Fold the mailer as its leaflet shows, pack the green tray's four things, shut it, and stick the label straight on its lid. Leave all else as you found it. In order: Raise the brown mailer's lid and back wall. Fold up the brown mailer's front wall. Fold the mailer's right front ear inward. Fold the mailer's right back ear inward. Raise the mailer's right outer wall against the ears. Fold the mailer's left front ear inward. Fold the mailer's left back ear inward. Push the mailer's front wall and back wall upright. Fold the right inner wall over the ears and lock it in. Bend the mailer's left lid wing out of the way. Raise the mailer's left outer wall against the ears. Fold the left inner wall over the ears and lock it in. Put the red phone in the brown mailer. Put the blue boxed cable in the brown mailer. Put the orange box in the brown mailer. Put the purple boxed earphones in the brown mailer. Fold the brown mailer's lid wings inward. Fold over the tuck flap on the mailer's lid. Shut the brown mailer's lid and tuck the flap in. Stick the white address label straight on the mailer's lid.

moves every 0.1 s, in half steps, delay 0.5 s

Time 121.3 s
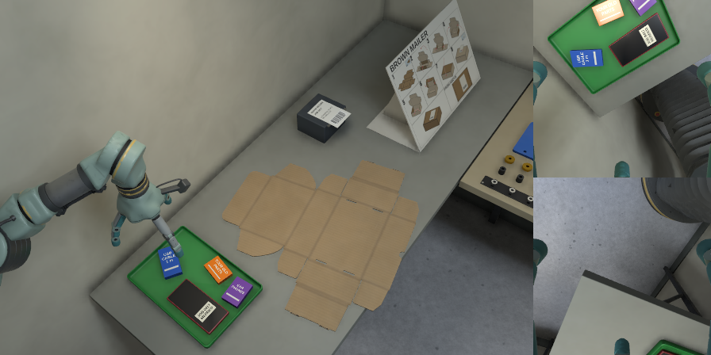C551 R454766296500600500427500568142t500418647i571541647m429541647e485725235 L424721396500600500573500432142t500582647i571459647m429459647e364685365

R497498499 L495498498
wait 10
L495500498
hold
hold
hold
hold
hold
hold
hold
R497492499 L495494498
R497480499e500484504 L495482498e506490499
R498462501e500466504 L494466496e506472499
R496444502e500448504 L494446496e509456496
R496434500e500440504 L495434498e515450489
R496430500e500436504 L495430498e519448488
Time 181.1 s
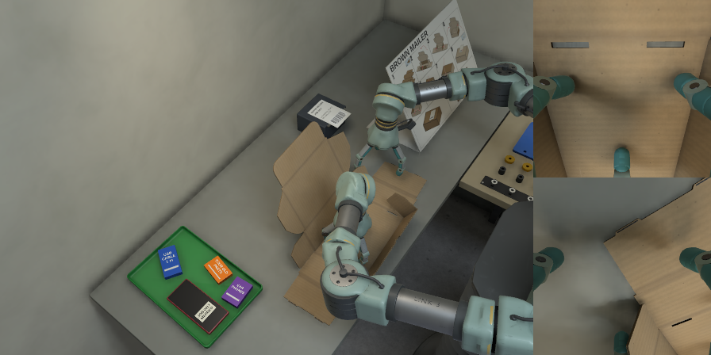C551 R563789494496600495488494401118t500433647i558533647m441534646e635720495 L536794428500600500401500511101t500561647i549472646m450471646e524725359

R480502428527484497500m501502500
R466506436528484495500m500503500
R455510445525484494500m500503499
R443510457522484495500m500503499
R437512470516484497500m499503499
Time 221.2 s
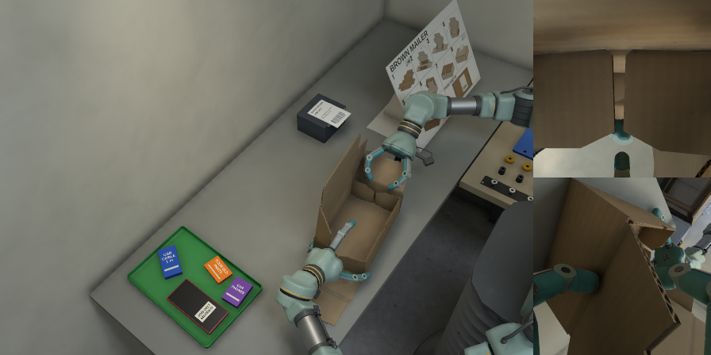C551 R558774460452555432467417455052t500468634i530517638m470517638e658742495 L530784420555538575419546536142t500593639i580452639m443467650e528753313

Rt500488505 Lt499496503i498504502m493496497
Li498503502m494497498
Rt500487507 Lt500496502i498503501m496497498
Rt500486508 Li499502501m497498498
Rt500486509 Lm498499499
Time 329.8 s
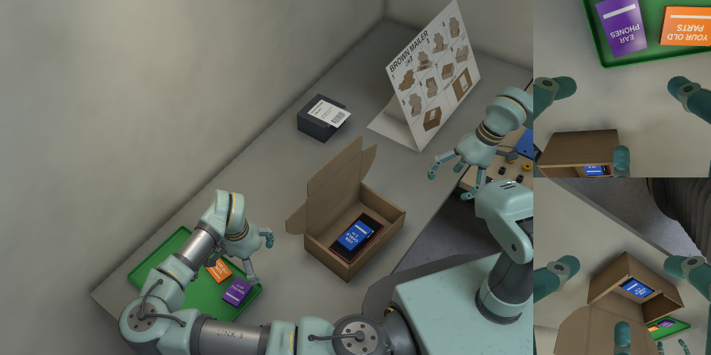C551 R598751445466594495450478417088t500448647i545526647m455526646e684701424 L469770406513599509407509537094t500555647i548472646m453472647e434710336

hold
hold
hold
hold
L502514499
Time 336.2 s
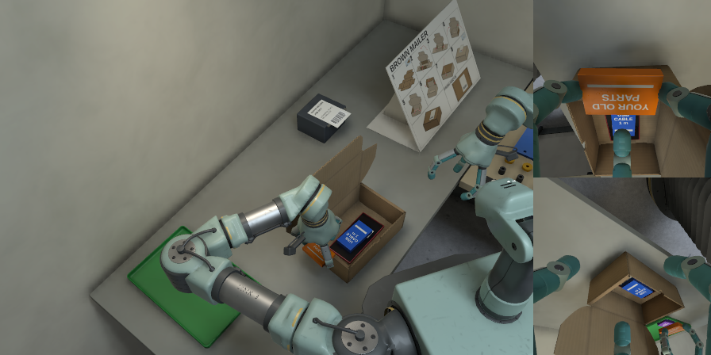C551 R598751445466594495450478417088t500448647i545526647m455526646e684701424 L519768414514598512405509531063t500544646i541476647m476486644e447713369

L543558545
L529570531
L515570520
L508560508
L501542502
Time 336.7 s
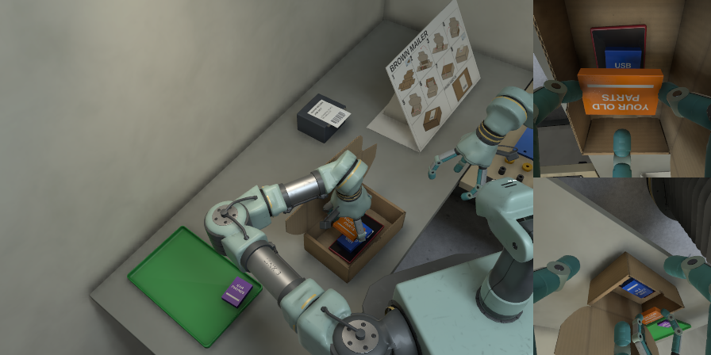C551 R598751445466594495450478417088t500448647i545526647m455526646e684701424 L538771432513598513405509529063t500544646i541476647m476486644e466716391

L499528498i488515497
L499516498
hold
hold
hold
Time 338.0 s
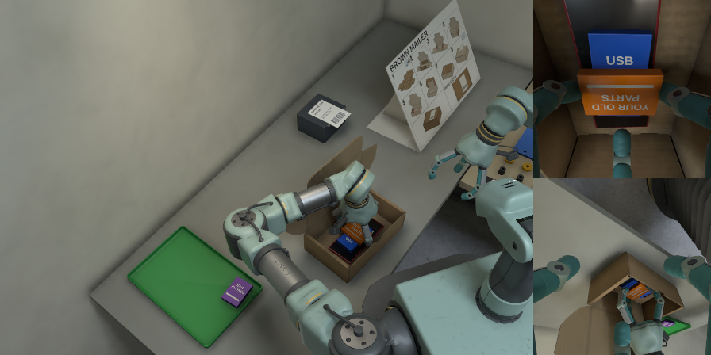C551 R598751445466594495450478417088t500448647i545526647m455526646e684701424 L543787438514598514405509528064t500545646i541475647m476486644e474727394

Li499501500
Li497502500
hold
Lm499499501
L496480495
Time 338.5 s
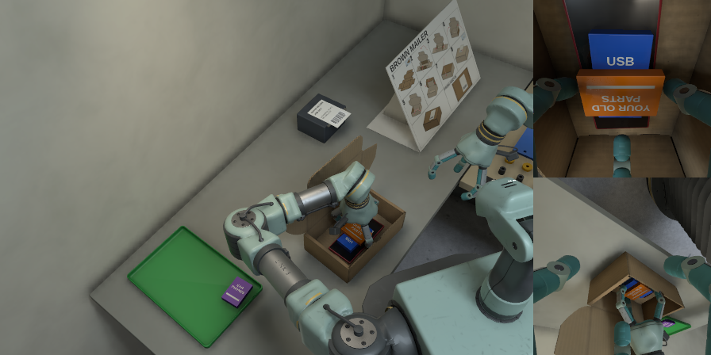C551 R598751445466594495450478417088t500448647i545526647m455526646e684701424 L543788438514598514405509528083t500553646i548472647m466480645e474727394

L492448491m499500500
L483422481
L474410470e467438490
L460418456498492501500t500495500i493504500m504502500
L447430442496478502500i492505500
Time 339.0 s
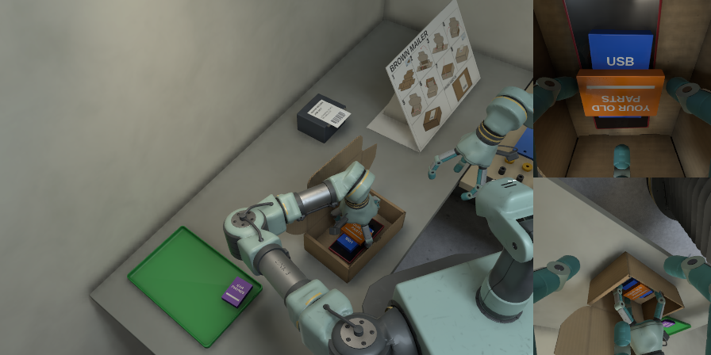C551 R598751445466594495450478417088t500448647i545526647m455526646e684701424 L543788437514598514405509528091t500554646i547473647m454473647e474727394

L433446429494466502500t500495500i496502500m505502500
L418460415494458502500t500495500i496502500m504503500
L405474404494456502500t500495500m504503500
L396484394493454503500t500497500i496502499m504502500
L388492391493454503500t500488498i484509496m515509497
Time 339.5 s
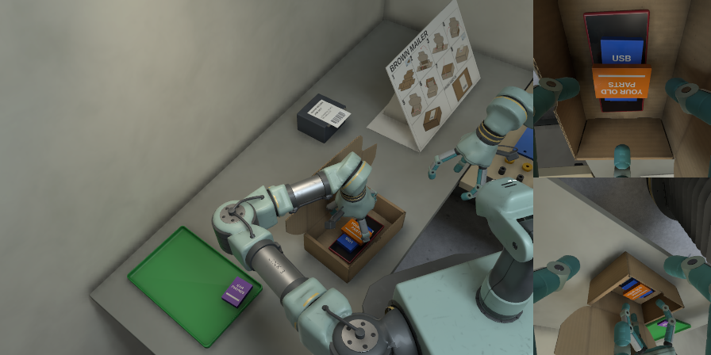C551 R598751445466594495450478417088t500448647i545526647m455526646e684701424 L539774433513598514404509527086t500551646i544475647m455474646e469719393

L385496392493454503500t500496499i495503499m505503499
L379500399493456505500t500501501i503498501m498499501
L376502412493456505500
L369504427491450504500t500504501m495497501
L365508444490440502500t500501500
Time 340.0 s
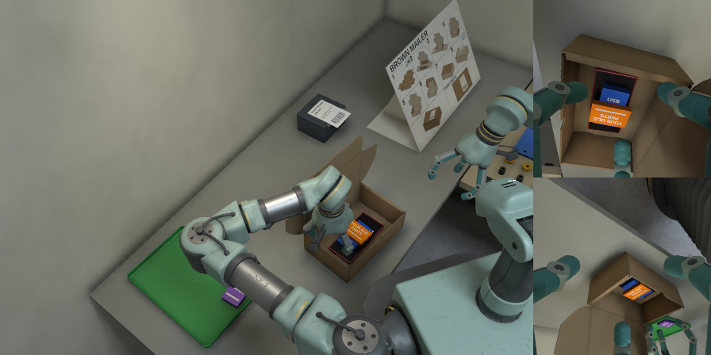C551 R598751445466594495450478417088t500448647i545526647m455526646e684701424 L521767416508599513400508498072t500545646i537478646m461478646e455714380

L359512460489432500500
L353516476488426498500
L355520490488424498500
L361526500488424498500e489494439
L384536504489436500500
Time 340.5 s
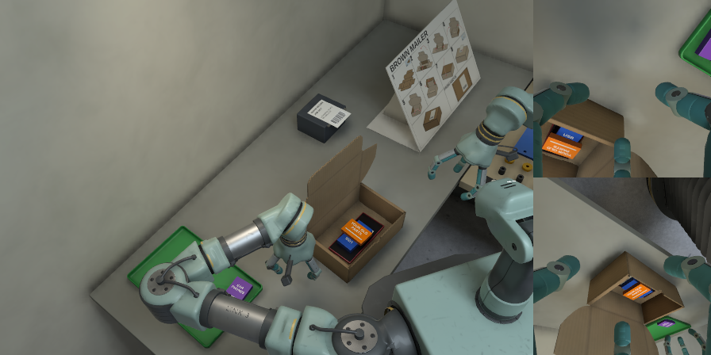C551 R598751445466594495450478417088t500448647i545526647m455526646e684701424 L497768398502599510406505466071t500544647i537478647m462479647e439714354

L412548503494458501500
L446544501
L473530498
hold
hold
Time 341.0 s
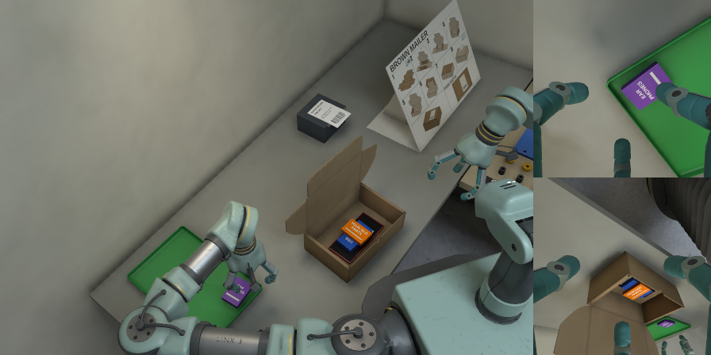C551 R598751445466594495450478417088t500448647i545526647m455526646e684701424 L468772394500600502434502425072t500544647i538478647m462478647e434713332

hold
L502498499
L502500499
L502516499
L502532499
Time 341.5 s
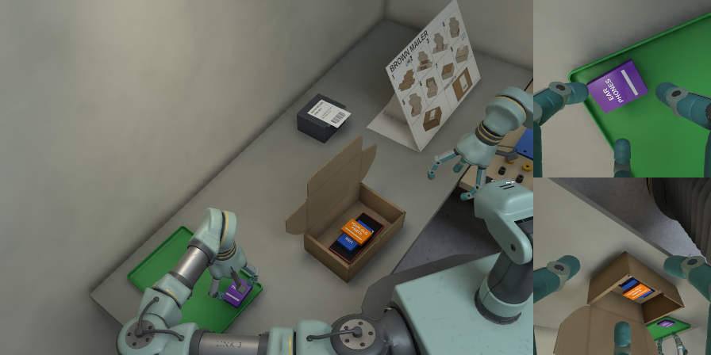C551 R598751445466594495450478417088t500448647i545526647m455526646e684701424 L459779395500600500445500417072t500544647i538478647m462478647e433714329

L504546498
L502552499
L502550499
L501546497
L501536497
L501528497
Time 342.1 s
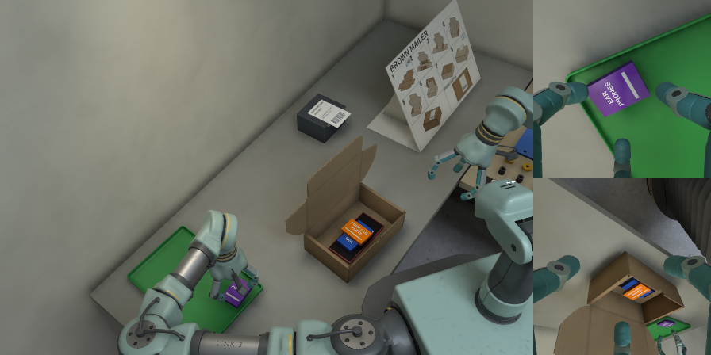C551 R598751445466594495450478417088t500448647i545526647m455526646e684701424 L459782395500600500445500417072t500544647i538478647m462478647e434715329

L502518499
L502512499
hold
Li502500500
hold
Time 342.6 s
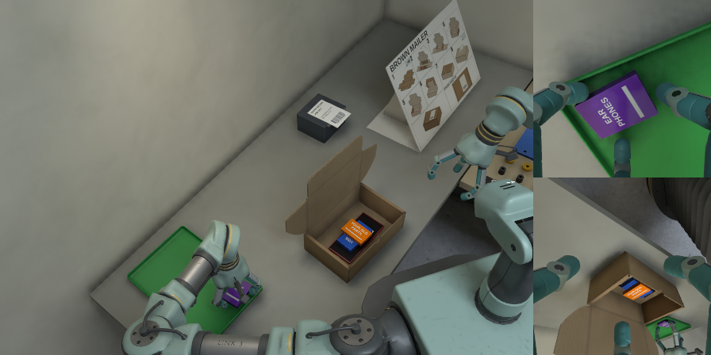C551 R598751445466594495450478417088t500448647i545526647m455526646e684701424 L459792395500600500445500417072t500544647i538478647m462478647e434719330

Lt500491500i493505500m507504500
Lt500488500i490506500m511506500
Lt500488500i490506500
Lt500494500i491505500m510505500
Lt500498499i497502499m503501499
Lt500494497i492505497m508504497
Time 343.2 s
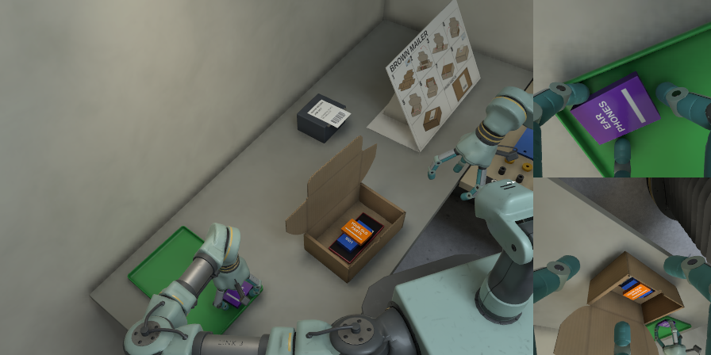C551 R598751445466594495450478417088t500448647i545526647m455526646e684701424 L459794395500600500445500417071t500544647i537478646m462479647e434720330

Lt500490496i487507495m512506495
Lt500490497i486508496m513507496
hold
Li487507496
hold
Lm513506496
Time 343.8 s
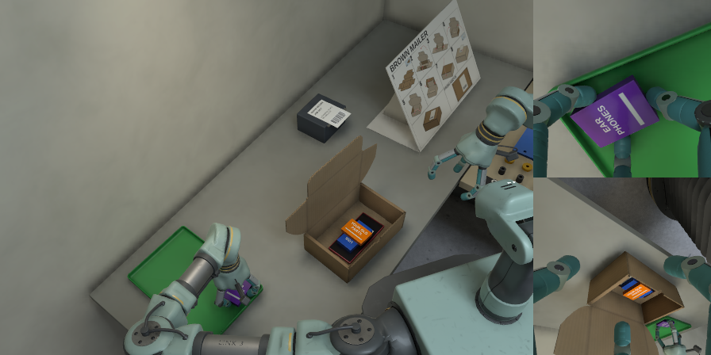C551 R598751445466594495450478417088t500448647i545526647m455526646e684701424 L459794395500600501445501417054t500534647i531482647m469482647e434720330

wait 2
L501492497
L501482497
L501464497
L501446497
L501422497
L501408497i486507496m513505497
L502424499
L502454499
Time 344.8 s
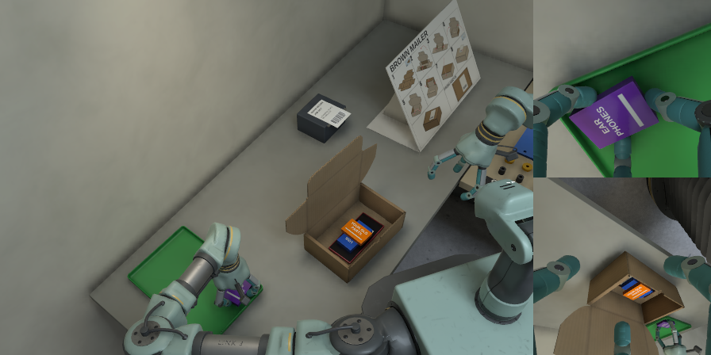C551 R598751445466594495450478417088t500448647i545526647m455526646e684701424 L459793395500600500445500417052t500532646i530482646m469483646e434720330

hold
hold
Lm514505496
hold
L508488499
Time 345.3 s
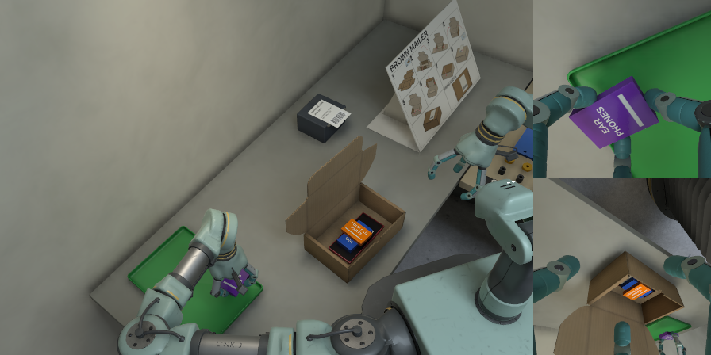C551 R598751445466594495450478417088t500448647i545526647m455526646e684701424 L459779395500600501445500417052t500532646i530482646m469483646e434715329

L519470498
L544458496500502500500
L574456495500506500500
L604462495500510500500
L629470497500512500500e515500581
L644476506500512500500e524502607
L649480519500512500500
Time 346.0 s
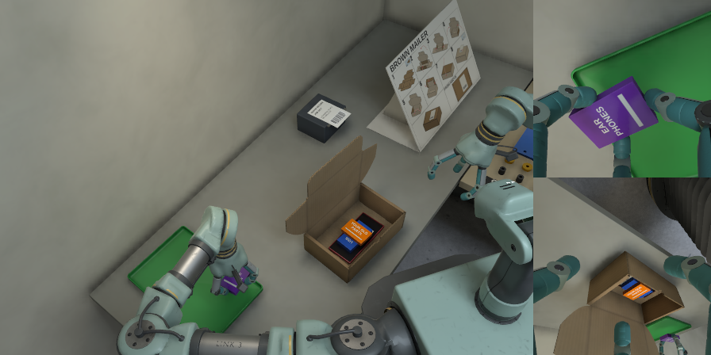C551 R598751445466594495450478417088t500448647i545526647m455526646e684701424 L460777395500600500445500417052t500532646i531482646m470482646e433714329

L649484534500512500500
L647486549500512500500
L643490565500510500500
L641492581499510498500
L635496593499510498500
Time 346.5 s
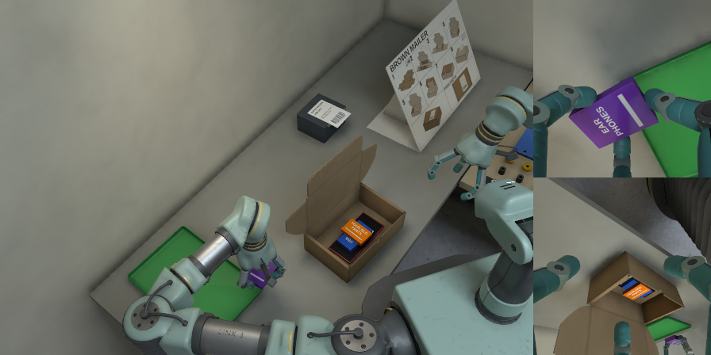C551 R598751445466594495450478417088t500448647i545526647m455526646e684701424 L480770395500600500440500420052t500532646i531482646m470482646e435714340

L628500598502510499500
L616508594502510499500
L602518587502510499500
L584530575502510499500t500493498i485506495m514504496
L566540563
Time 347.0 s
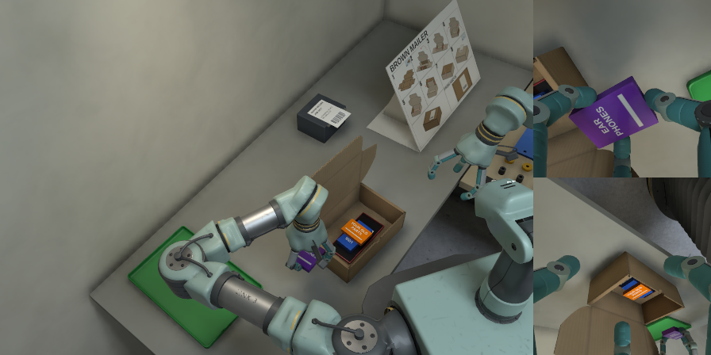C551 R598751445466594495450478417088t500448647i545526647m455526646e684701424 L508768405499600500434499425052t500532646i531482646m470482646e448716371

L548552547
L531562532
L518562521
L507554510
L503540501
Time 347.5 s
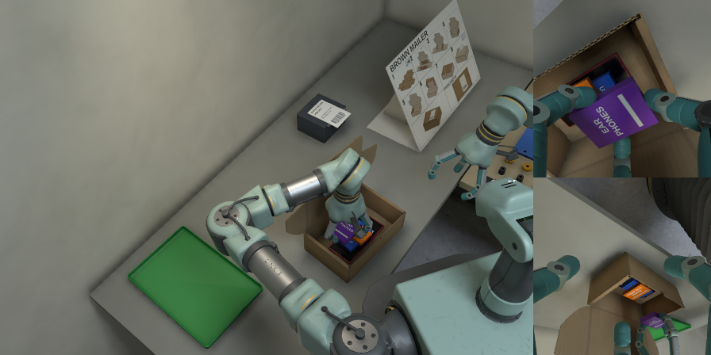C551 R598751445466594495450478417088t500448647i545526647m455526646e684701424 L531770424499600500429499430052t500532646i531482646m470482646e469718393

L499528498
L499516498
hold
hold
hold
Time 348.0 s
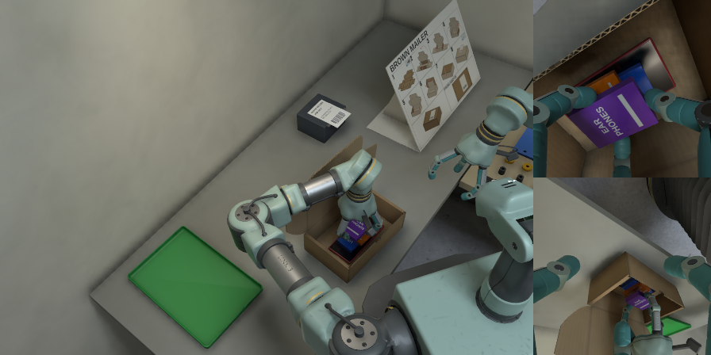C551 R598751445466594495450478417088t500448647i545526647m455526646e684701424 L538782431500600500428500431052t500532646i530482646m470482646e477725397

Lt500497499i493503498m507502498
Lt500499500i500500501m500500501
Lt500501500i501499500m499499500
Lt500503500i502498500m498498500
Lt500504500i503498500m497498500
Lt500507500i505497500m495497500
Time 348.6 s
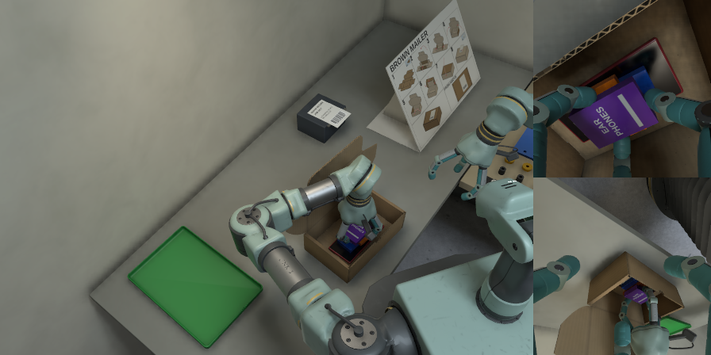C551 R598751445466594495450478417088t500448647i545526647m455526646e684701424 L538785432500600501428500431052t500532646i531482646m470482646e477727396

Lt500506500i506497500m494497500
Li506497501m494497500
Lm495497500
Li500500501
Lt500501500i498501500m498498501
Lm499499501
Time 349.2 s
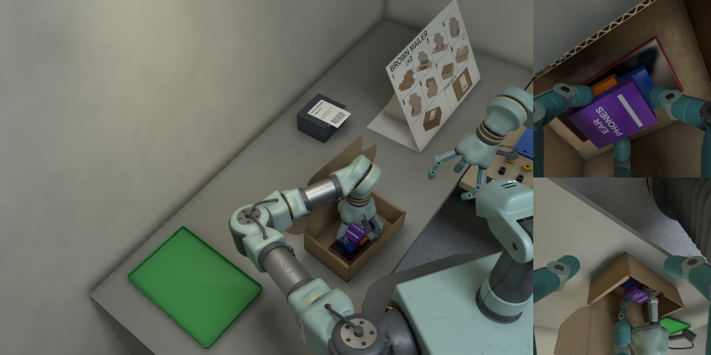C551 R598751445466594495450478417088t500448647i545526647m455526646e684701424 L538785432500600501428501431062t500538646i534480646m466480646e477727396

L498480494i498501500
L496450491m501500501
L491422484m502501500
L485406476m503502500
L476406464502512499500
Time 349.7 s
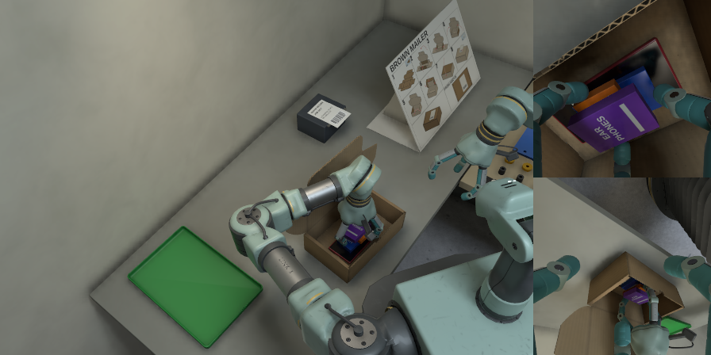C551 R598751445466594495450478417088t500448647i545526647m455526646e684701424 L538786432500600501428500431071t500541646i538478647m461477646e477728396

L467410453504536498500
L455418441507558497500
L442428429509572496500
L426438418514578492500t500509501i508496500m493496500
L409448413519580488500t500511501i509495500m491495500
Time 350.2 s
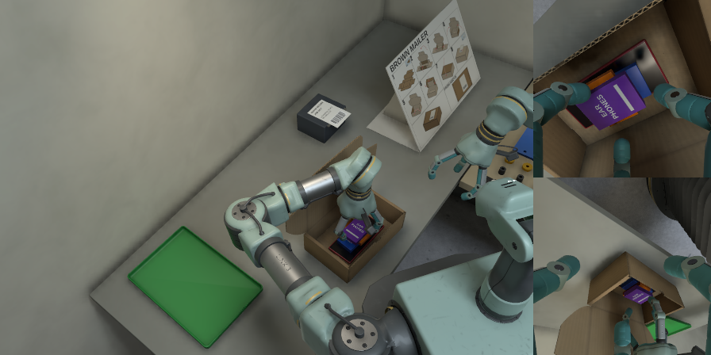C551 R598751445466594495450478417088t500448647i545526647m455526646e684701424 L537775429500600501428500431069t500542646i536479647m462478647e475722396

L391456407523580484500t500509500i508495500
L380462406524580481500
L372466404526582480500
L369468406526582480500
L391472422523568484500
